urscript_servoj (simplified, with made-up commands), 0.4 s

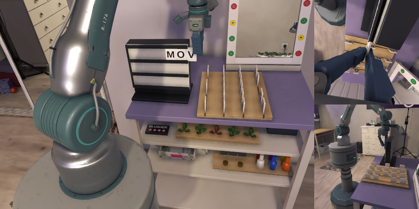R joints -2 30 94 0 56 71, 603 25 213, -1 0 -100, 93 37 -1, 3. Torso joints 162. Camera -179 -437 638, 60 54 -58, 61 -79 -11
servoj([-0.0417, 0.5280, 1.6338, 0.0054, 0.9850, 1.2308])
rq_move(247)
set_torso([0.162])

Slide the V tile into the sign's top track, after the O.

servoj([-0.0570, 0.5194, 1.6484, 0.0066, 0.9794, 1.2452])
rq_move(255)
